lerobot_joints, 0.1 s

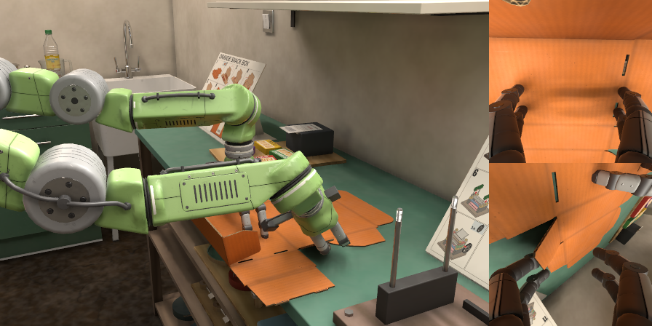R joints 9 -4 56 40 64 -72 -80, 670 -133 60, 59 53 -61, -5 78 62, 70, tips 18 -44 146, 18 42 147, -18 42 146, -18 -43 147. L joints -18 12 58 21 36 -110 -35, 566 35 12, 1 0 -100, -2 100 0, 126, tips 19 79 144, 18 -78 144, -18 -78 144, -18 79 144. Torso joints 758. Base. Camera 206 -845 470, 37 87 -32, 92 -39 -1
{"right_j1.pos": 8.6, "right_j2.pos": -4.5, "right_j3.pos": 56.4, "right_j4.pos": 39.7, "right_j5.pos": 64.0, "right_j6.pos": -71.6, "right_j7.pos": -79.9, "right_grip.pos": 55, "right_thumb_x.pos": 17.8, "right_thumb_y.pos": -43.6, "right_thumb_z.pos": 146.0, "right_index_x.pos": 18.4, "right_index_y.pos": 42.3, "right_index_z.pos": 146.6, "right_middle_x.pos": -18.4, "right_middle_y.pos": 42.4, "right_middle_z.pos": 146.4, "right_ring_x.pos": -18.4, "right_ring_y.pos": -43.1, "right_ring_z.pos": 147.1, "left_j1.pos": -18.5, "left_j2.pos": 11.9, "left_j3.pos": 57.6, "left_j4.pos": 21.3, "left_j5.pos": 35.5, "left_j6.pos": -110.0, "left_j7.pos": -35.0, "left_grip.pos": 100, "left_thumb_x.pos": 18.6, "left_thumb_y.pos": 79.2, "left_thumb_z.pos": 143.8, "left_index_x.pos": 18.4, "left_index_y.pos": -78.2, "left_index_z.pos": 144.1, "left_middle_x.pos": -18.4, "left_middle_y.pos": -78.2, "left_middle_z.pos": 144.4, "left_ring_x.pos": -18.4, "left_ring_y.pos": 78.8, "left_ring_z.pos": 143.7, "t1.pos": 758.0, "forward.pos": 0.0, "left.pos": 0.0, "turn_left.pos": 0.0}

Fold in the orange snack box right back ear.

{"right_j1.pos": 6.9, "right_j2.pos": -5.4, "right_j3.pos": 59.0, "right_j4.pos": 40.7, "right_j5.pos": 62.5, "right_j6.pos": -72.6, "right_j7.pos": -76.1, "right_grip.pos": 55, "right_thumb_x.pos": 18.8, "right_thumb_y.pos": -42.6, "right_thumb_z.pos": 147.0, "right_index_x.pos": 18.4, "right_index_y.pos": 42.7, "right_index_z.pos": 146.6, "right_middle_x.pos": -18.4, "right_middle_y.pos": 42.7, "right_middle_z.pos": 146.5, "right_ring_x.pos": -18.4, "right_ring_y.pos": -43.0, "right_ring_z.pos": 147.1, "left_j1.pos": -18.4, "left_j2.pos": 12.2, "left_j3.pos": 56.3, "left_j4.pos": 21.3, "left_j5.pos": 34.9, "left_j6.pos": -108.8, "left_j7.pos": -35.5, "left_grip.pos": 100, "left_thumb_x.pos": 18.4, "left_thumb_y.pos": 77.0, "left_thumb_z.pos": 144.3, "left_index_x.pos": 18.4, "left_index_y.pos": -78.1, "left_index_z.pos": 145.0, "left_middle_x.pos": -18.4, "left_middle_y.pos": -77.8, "left_middle_z.pos": 144.1, "left_ring_x.pos": -18.4, "left_ring_y.pos": 77.9, "left_ring_z.pos": 144.2, "t1.pos": 757.2, "forward.pos": 0.1, "left.pos": -0.1, "turn_left.pos": 0.0}
